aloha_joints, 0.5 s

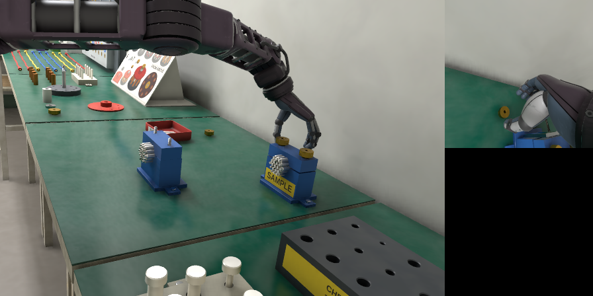R joints 100 38 -116 63 71 -60 71, 664 -307 69, 0 0 -100, 82 -58 0, 52, tips 12 7 104, 17 71 105, 3 72 105, -10 72 102, -24 73 92. Torso joints 554. Base. Camera 47 -857 312, 58 75 -32, 81 -58 11
[1.752, 0.655, -2.022, 1.100, 1.237, -1.040, 1.233, 0.65, 0.012, 0.007, 0.104, 0.017, 0.071, 0.105, 0.003, 0.072, 0.105, -0.010, 0.072, 0.102, -0.024, 0.073, 0.092, 0.554, 0.000, 0.000, 0.000]

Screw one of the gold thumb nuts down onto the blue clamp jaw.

[1.726, 0.655, -2.023, 1.099, 1.220, -1.021, 1.250, 0.53, 0.012, 0.012, 0.104, 0.018, 0.066, 0.105, 0.003, 0.067, 0.105, -0.010, 0.067, 0.102, -0.024, 0.068, 0.092, 0.554, 0.000, 0.000, 0.000]
